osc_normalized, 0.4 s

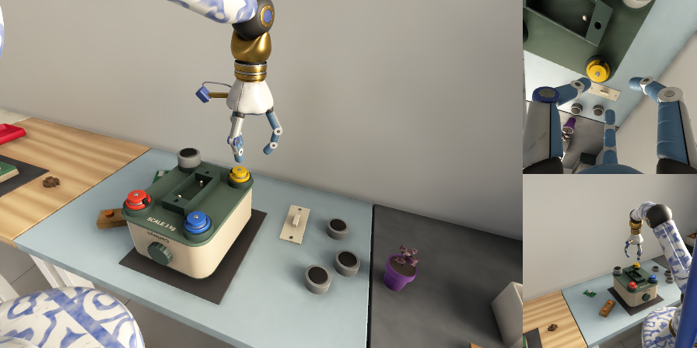R 564 4 210, 0 0 -100, 100 7 0, 63, tips 0 -40 147, 34 20 147, -34 20 147. Base. Camera 133 -267 495, 72 39 -57, 51 -86 5

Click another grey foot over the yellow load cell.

[0.182, -0.537, -0.096, -0.004, 0.003, -0.029, 0.11, 0.000, 0.000, 0.000, 0.000, 0.000, 0.000, 0.000, 0.000, 0.000, 0.000, 0.000, 0.000]
